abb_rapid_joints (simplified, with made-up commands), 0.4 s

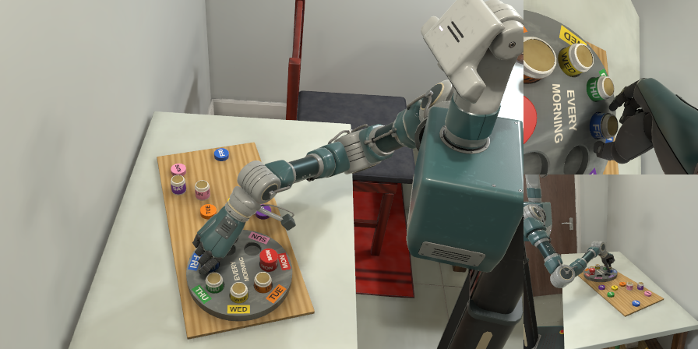R joints 31 26 -50 110 -144 65 152, 503 39 54, 40 -8 -91, 22 98 1, 34, tips 15 13 125, 15 80 125, 6 44 73, -10 40 63, -21 39 58. Torso joints 715. Base. Camera 185 805 1110, 18 -70 -69, -96 -26 1
MoveAbsJ [31.3,25.9,-50.0,109.8,-143.6,64.7,151.6], v10, fine, tool0;
g_MoveTo 34.0;
Set_thumb [14.8,12.9,124.7];
Set_index [14.8,80.0,125.3];
Set_middle [6.4,43.8,73.4];
Set_ring [-10.0,39.8,62.9];
Set_little [-21.3,38.9,57.8];
Set_torso [715.0];
Set_base [0.0,0.0,0.0];

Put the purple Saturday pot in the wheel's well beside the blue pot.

MoveAbsJ [34.9,28.3,-48.1,111.1,-138.5,67.2,151.1], v100, fine, tool0;
g_MoveTo 34.1;
Set_thumb [14.8,13.1,124.7];
Set_index [14.8,80.1,125.2];
Set_middle [6.4,43.9,73.6];
Set_ring [-10.0,39.8,66.0];
Set_little [-20.9,38.9,59.3];
Set_base [0.0,-0.1,0.0];
